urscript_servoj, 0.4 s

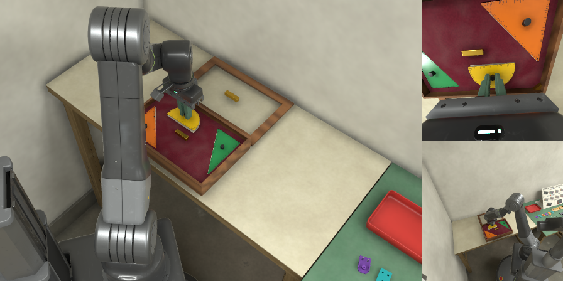R joints -71 36 95 -4 50 -141, 279 407 57, 5 -2 -100, -57 82 -4, 10. Torso joints 370. Base. Camera 109 -518 1148, 16 59 -79, 97 -25 0
servoj([-1.2425, 0.6205, 1.6559, -0.0667, 0.8643, -2.4679])
rq_move(231)
set_torso([0.370])
set_base([0.000, 0.000, 0.0000])

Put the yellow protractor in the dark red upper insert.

servoj([-1.2452, 0.6332, 1.6573, -0.0673, 0.8500, -2.4632])
rq_move(254)
set_base([0.000, 0.000, -0.0001])
